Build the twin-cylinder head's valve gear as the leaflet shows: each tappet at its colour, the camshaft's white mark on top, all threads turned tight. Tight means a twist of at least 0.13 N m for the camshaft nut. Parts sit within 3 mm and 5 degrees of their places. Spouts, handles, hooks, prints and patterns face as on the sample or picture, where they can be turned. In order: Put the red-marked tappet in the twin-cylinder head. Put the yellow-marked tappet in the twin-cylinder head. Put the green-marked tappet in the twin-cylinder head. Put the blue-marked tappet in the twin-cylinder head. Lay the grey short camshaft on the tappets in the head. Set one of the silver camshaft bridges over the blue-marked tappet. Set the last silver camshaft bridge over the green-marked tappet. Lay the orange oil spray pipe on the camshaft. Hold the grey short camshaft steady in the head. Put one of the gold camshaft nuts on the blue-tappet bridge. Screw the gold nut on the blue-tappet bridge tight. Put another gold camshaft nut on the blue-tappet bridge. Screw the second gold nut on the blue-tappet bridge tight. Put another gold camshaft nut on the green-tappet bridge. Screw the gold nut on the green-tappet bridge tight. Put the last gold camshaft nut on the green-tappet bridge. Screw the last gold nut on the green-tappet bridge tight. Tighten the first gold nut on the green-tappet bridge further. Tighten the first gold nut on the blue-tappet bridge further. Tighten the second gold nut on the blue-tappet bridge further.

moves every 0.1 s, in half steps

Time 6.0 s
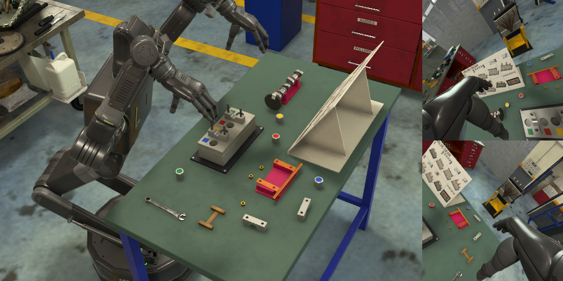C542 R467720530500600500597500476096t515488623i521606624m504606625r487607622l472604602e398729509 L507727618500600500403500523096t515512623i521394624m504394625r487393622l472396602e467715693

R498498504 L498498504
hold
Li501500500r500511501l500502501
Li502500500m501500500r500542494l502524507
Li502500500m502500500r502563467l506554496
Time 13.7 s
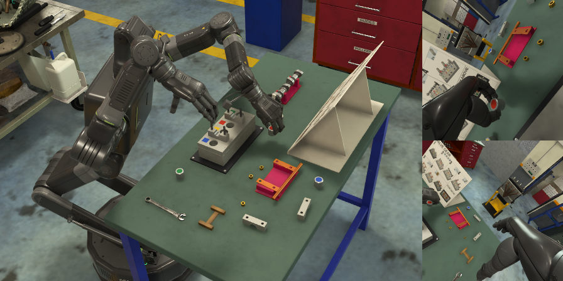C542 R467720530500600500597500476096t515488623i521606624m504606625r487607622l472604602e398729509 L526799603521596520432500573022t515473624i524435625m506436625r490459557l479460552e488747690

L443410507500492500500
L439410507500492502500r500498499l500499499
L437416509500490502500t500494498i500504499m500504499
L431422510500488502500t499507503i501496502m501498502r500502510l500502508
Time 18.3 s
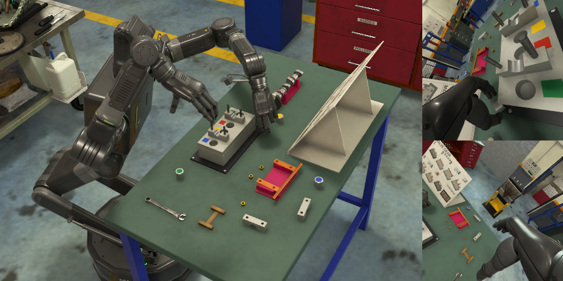C542 R467720530500600500597500476096t515488623i521606624m504606625r487607622l472604602e398729509 L522807614524597506497495600039t515481624i523426625m507426625r490460566l479461560e489764709

L496506502499504488500
L496508502499504492500
L498512502501502494500
L498514502
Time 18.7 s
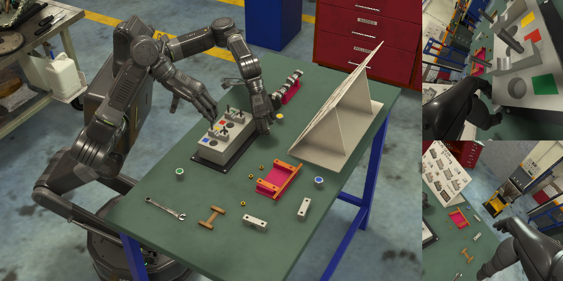C542 R467720530500600500597500476096t515488623i521606624m504606625r487607622l472604602e398729509 L521809614531595505500495600039t515481624i523426625m507426625r490460566l479461560e488765710

L498514502
L498512502
L498508502
hold
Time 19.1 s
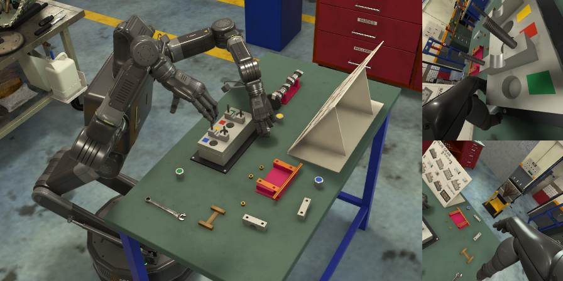C542 R467720530500600500597500476096t515488623i521606624m504606625r487607622l472604602e398729509 L521812614531595505500495600039t515481624i523426625m507426625r490460566l479461560e489766710

L500500502
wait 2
Lt500497500i500502500m500502500
Lt500495500i500504500m500504500
Lt500495500m500504500
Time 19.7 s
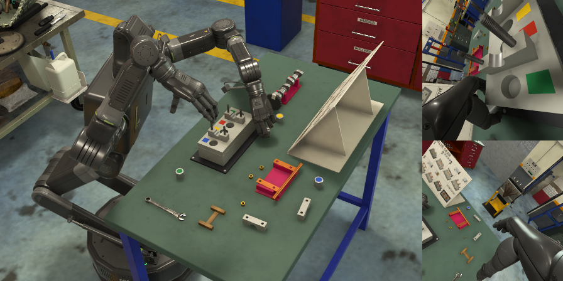C542 R467720530500600500597500476096t515488623i521606624m504606625r487607622l472604602e398729509 L521812614531595505499495600033t515477624i523429625m507429625r490460566l479461560e489766710

Lt500496500i500504500m500505500
Lt500496500i500504500m500504500
Li500504500m500504500
Lt499500500i500504500m500505500
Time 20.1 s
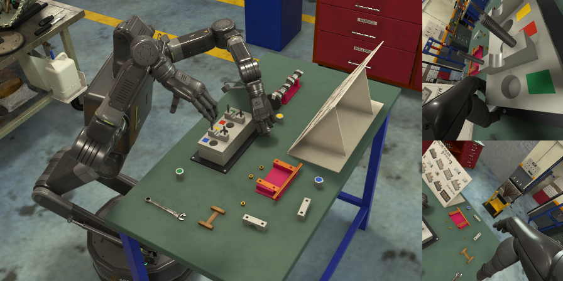C542 R467720530500600500597500476096t515488623i521606624m504606625r487607622l472604602e398729509 L521812614531595505499495600026t515474624i523433625m507433625r490460566l479461560e489766710

Lt500499500i500499500m499500500
Lt500494499i500501500m500501499r500499499l500500499
Lt501488497i500503499m500503498r500500497l501500497
Lt501487497i499506499m500506498
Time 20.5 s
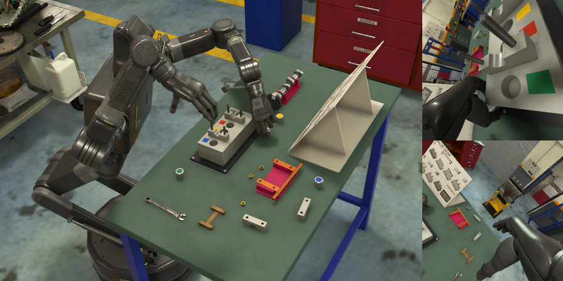C542 R467720530500600500597500476096t515488623i521606624m504606625r487607622l472604602e398729509 L521812614531595505500495600024t515473624i524433625m507433625r490460564l479461558e489766710

Lr500500497l501499497
Li499507498m499507498r500500497l501500497
Lr500500497
Lt501488497m500506498r500500497l500500498
L498496502
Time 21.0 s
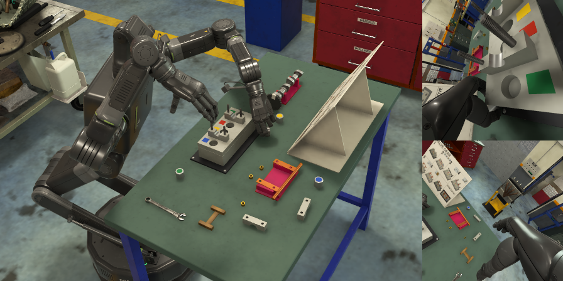C542 R467720530500600500597500476096t515488623i521606624m504606625r487607622l472604602e398729509 L521812614531595505500495600024t515473624i523434625m506434625r490460560l479461554e489766710

L500488502r500499497l500499498
L502478500
L504476496497496508500
L505478494494494520500r499499499l500499499
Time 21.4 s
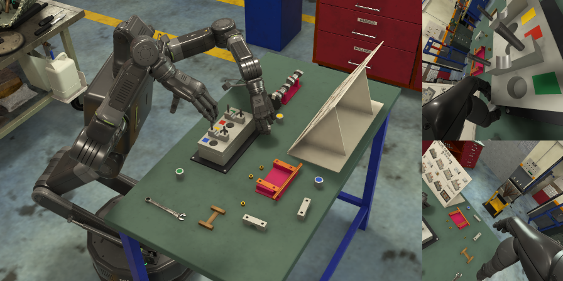C542 R467720530500600500597500476096t515488623i521606624m504606625r487607622l472604602e398729509 L522809613529596505499495600024t515473624i523434625m506434625r491459558l479460552e489765709

L508480495492490527500
L510478495491488529500
L510480495491488531500i499505499r500499499l500499499
L509484493489488533500e505506484
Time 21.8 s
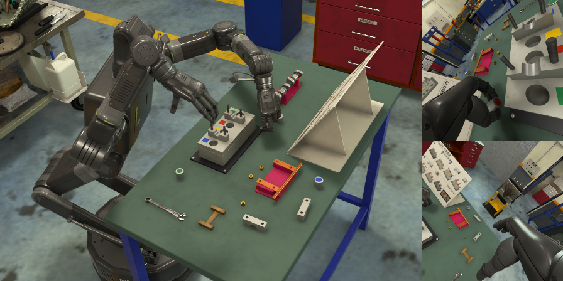C542 R467720530500600500597500476096t515488623i521606624m504606625r487607622l472604602e398729509 L523805611508600500491500600024t515473624i523434625m506434625r490459557l478459551e490767706

L508492495489488533500
L508494495489488533500
L508498495491488533500
L508500497491486533500
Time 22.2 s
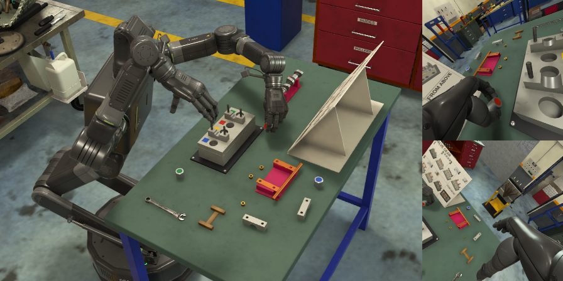C542 R467720530500600500597500476096t515488623i521606624m504606625r487607622l472604602e398729509 L525804610483598492482505598024t515473624i523434625m506434625r490458556l478458551e491770703

L508500497491486533500
L508498497491488531500
L506500497489488531500
L506500497489488533500
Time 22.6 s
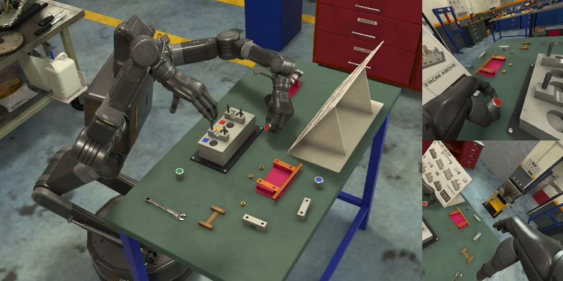C542 R467720530500600500597500476096t515488623i521606624m504606625r487607622l472604602e398729509 L526805608462591483471506596024t515473624i523434625m506434625r490458556l478458551e492774700

L506502497491488533500
L506500495491488531500
L506502497491488533500e501518486
L506504497491488533500
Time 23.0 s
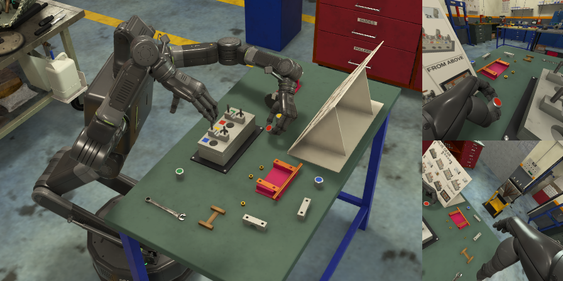C542 R467720530500600500597500476096t515488623i521606624m504606625r487607622l472604602e398729509 L527805606443577473462504592024t515473624i523434625m506434625r490458556l478458551e492779697

L506508499491488529500
L504510500492490525500
L500514502492492523500
L500516502494494518500
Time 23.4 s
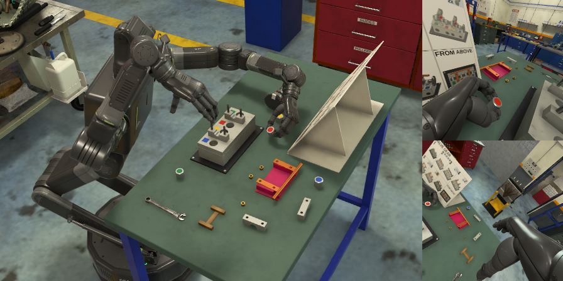C542 R467720530500600500597500476096t515488623i521606624m504606625r487607622l472604602e398729509 L527807606431562464454501589024t515473624i523434625m506434625r490458556l478458551e492784696

L498512502497496512500
L498504502
L498500502500498502500
hold
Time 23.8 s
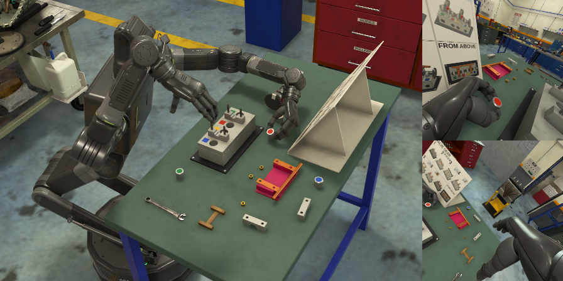C542 R467720530500600500597500476096t515488623i521606624m504606625r487607622l472604602e398729509 L527809605428558461452500588024t515473624i523434625m506434625r490458556l478458551e492786696

hold
L500498502498500500500
hold
L498498502
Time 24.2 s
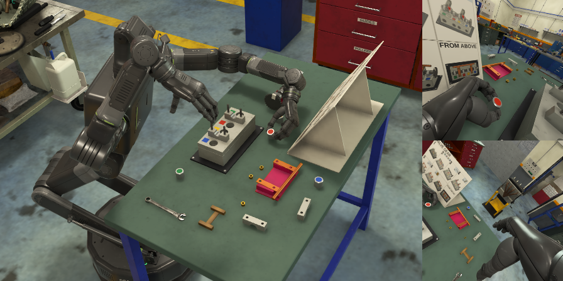C542 R467720530500600500597500476096t515488623i521606624m504606625r487607622l472604602e398729509 L527809605428557461452500588024t515473624i523434625m506434625r490458556l478458551e492787696

hold
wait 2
L498500502
L498504502500500502500
L498506502
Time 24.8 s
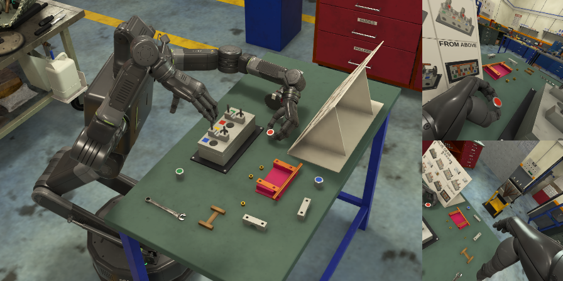C542 R467720530500600500597500476096t515488623i521606624m504606625r487607622l472604602e398729509 L527810605428557461452500588024t515473624i523434625m506434625r490458556l478458551e492787696

L498506502
L498506502
L498506500498500502500
L498506500
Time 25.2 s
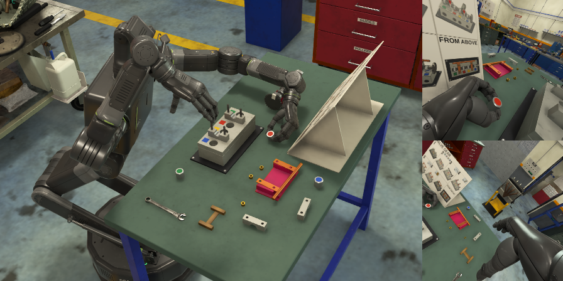C542 R467720530500600500597500476096t515488623i521606624m504606625r487607622l472604602e398729509 L527812605427556460452500588024t515473624i523434625m506434625r490458556l478458551e492788695

L498504502
L498502502
hold
L498500502
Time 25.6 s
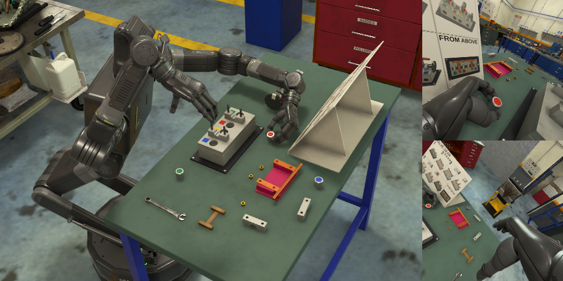C542 R467720530500600500597500476096t515488623i521606624m504606625r487607622l472604602e398729509 L527812605427556460452500588024t516473624i523434625m507434625r490458556l478458551e492789695

hold
Lt499491498i500504499m500504499r500499500
Lt500497500i500501500m500501500
Lt500501500i500499500m500499500r500501500
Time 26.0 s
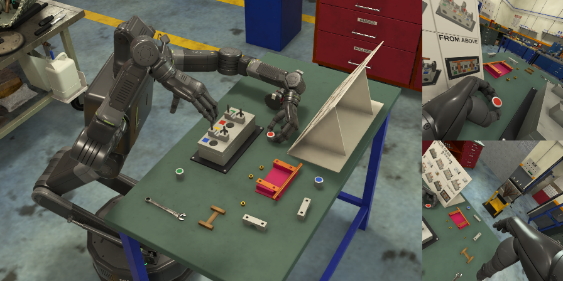C542 R467720530500600500597500476096t515488623i521606624m504606625r487607622l472604602e398729509 L527812605427556460452500588025t516474624i523433625m507434625r490457556l478458551e492789695

Lt500501500i500498500m500499500r500501500
Lt500502500i500498500m500498500
Lt500502500i500497500m500498500
Lt500505500i500495500m500494500r500500501l500501501
Lt500506500i500495500m500494500r500502503l500501502
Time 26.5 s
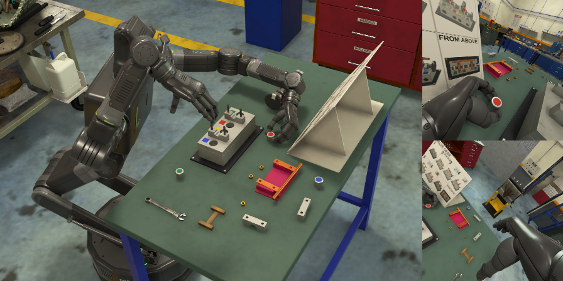C542 R467720530500600500597500476096t515488623i521606624m504606625r487607622l472604602e398729509 L527812605427556460452500588032t516476624i523429625m507430625r490458556l478458551e492789695

Li500496500r500501506l500502507
hold
Lr500500503l501503507
Lr500500502l501501507
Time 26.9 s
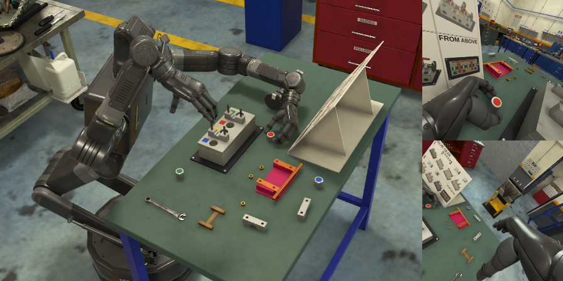C542 R466720530500600500597500476096t515488623i521606624m504606625r487607622l472604602e398729509 L527812605427556460452500588040t515481624i523426625m507426625r490460562l479461558e492789695

Lr500500502l500500506
Lr500500502
Lr500500502
Ll500499501
hold
Ll500499500
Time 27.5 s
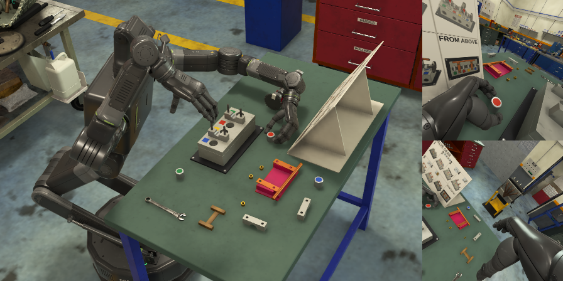C542 R467720530500600500597500476096t515488623i521606624m504606625r487607622l472604602e398729509 L527812605428556460452500588041t515481624i523426625m507426625r490460566l479461563e492789695

L498498502502500496500
L498494502507498491500l500500499
L496486502514496481500
L494480499521494472500l500501498e502452522
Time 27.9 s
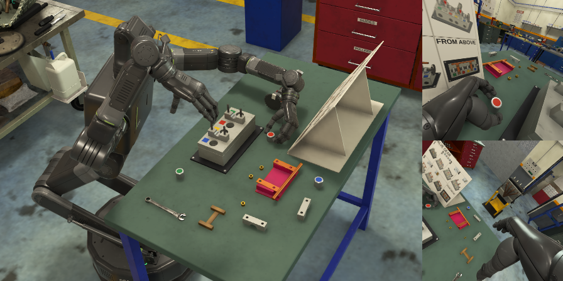C542 R467720530500600500597500476096t515488623i521606624m504606625r487607622l472604602e398729509 L527812605432563463451499587041t515481624i523426625m507426625r490460566l479461563e492786698

L492480499525492464500l500500498e500438524
L490484499528492458500
L490490497530492456500l500500498
L492496497530492456500
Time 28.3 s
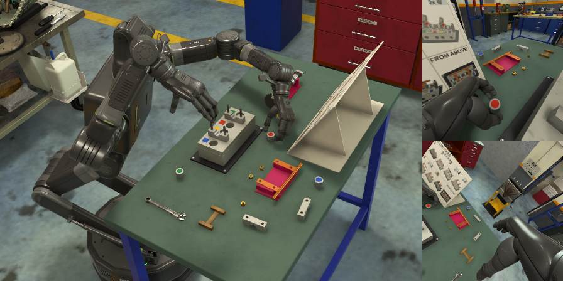C542 R466720530500600500597500476096t515488623i521606624m504606625r487607622l472604602e398729509 L527810605456586475445496584041t516481624i523426625m507426625r490460566l479461560e491773702

L492496495530492456500
L490496497530492456500
L488498495530492454500e494430477
L490500495530492454500e492434471
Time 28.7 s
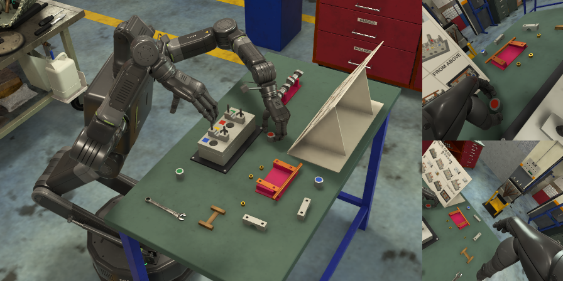C542 R467720530500600500597500476096t515488623i521606624m504606625r487607622l472604602e398729509 L526810605487599494439497579041t516481624i523425625m507426625r490460566l479461559e490759701

L490500495528492458500e493444461
L492500497525494462500e494454459
L494502499523494470500
L494500499516496475500
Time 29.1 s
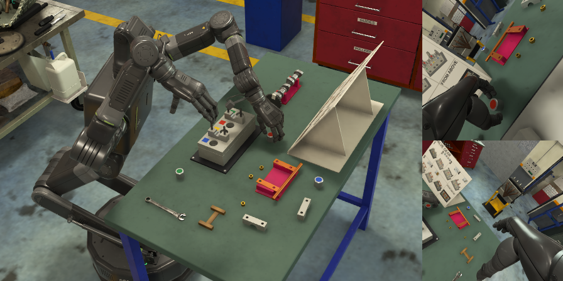C542 R467720530500600500597500476096t515488623i521606624m504606625r487607622l472604602e398729509 L526811604514598513435499576041t516481624i523426625m507426625r490460566l479461559e489749693

L496498500509498485500
L498498502507498493500
L498500502504498496500
hold
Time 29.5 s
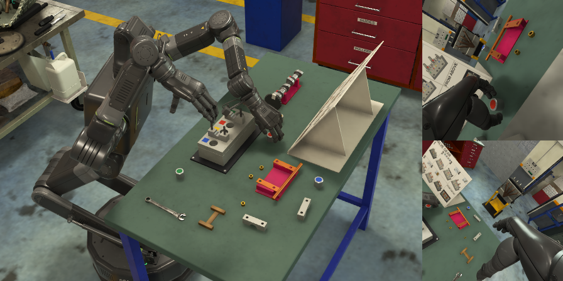C542 R467720530500600500597500476096t515488623i521606624m504606625r487607622l472604602e398729509 L526811604521596519433500575041t516481624i523426625m507426625r490460566l479461559e488747690

hold
hold
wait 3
L498498502500500498500t499495500i500505500m500505500
hold
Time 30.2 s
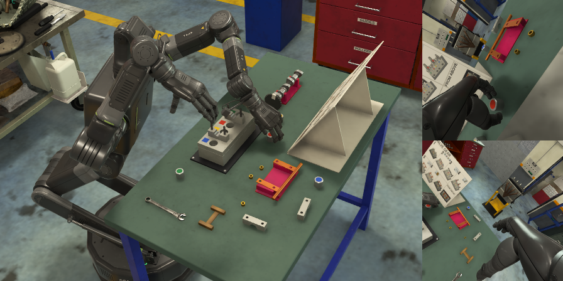C542 R467720530500600500597500476096t515488623i521606624m504606625r487607622l472604602e398729509 L526811604522596520433500575036t515479624i523428625m507428625r490460566l479461559e488747690

Lt500495500i500505500m500505500
Lt500496500i500505500m500505500
Lt500496500i500505500m500505500
Lt500496500i500505500m500505500
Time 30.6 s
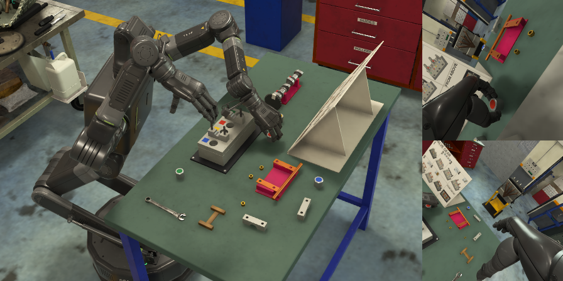C542 R467720530500600500597500476096t515488623i521606624m504606625r487607622l472604602e398729509 L526811604522596520433500575025t515474625i523434625m507434626r490460566l479461559e488747690

Lt500495500i500505500m500506500
Lt500497499i500501499m500502499
Lt501490498i500503499m499504498r500500498l500500499
Lt502483495i499506498m499506497r500500497l501500497
Lt502482495i499508498m499508497
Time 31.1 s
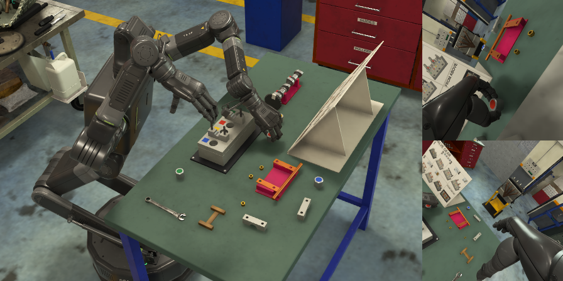C542 R467720530500600500597500476096t515488623i521606624m504606625r487607622l472604602e398729509 L526811604522596520433500575022t515473624i524435625m506435625r490460564l479461558e488747690

Li499509498m500509497r500500497l501499497
Lr500500497l501499497
Lt501483495
Lr500500497l500500498
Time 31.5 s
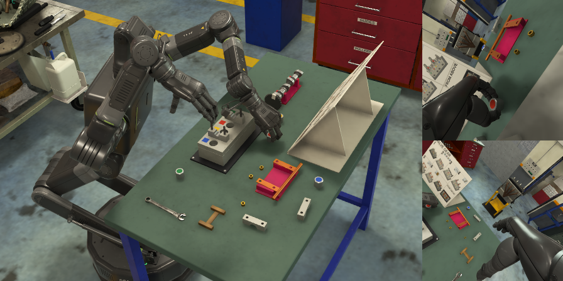C542 R467720530500600500597500476096t515488623i521606624m504606625r487607622l472604602e398729509 L526811604522596520433500575021t515472624i524436626m506436626r491460561l480460555e488747690

L500492502
L500482502i498509497r500499497l500500498
L494462503
L484438505500498500500
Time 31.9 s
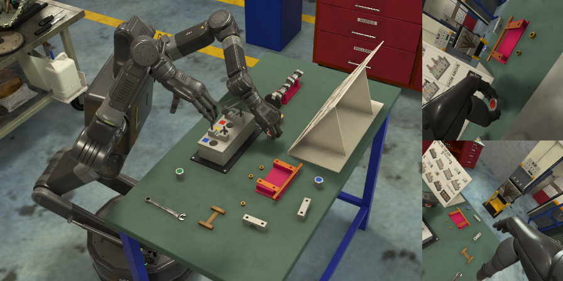C542 R467720530500600500597500476096t515488623i521606624m504606625r487607622l472604602e398729509 L525808604522596520433500574021t515472624i524436625m506436626r491459558l479460552e488746690

L472418504500496500500r499499499l500499499e482458504
L462408503500494500500e476448502
L453404504500492500500e472446502
L449406506500492500500r500499499l500499499e470448499
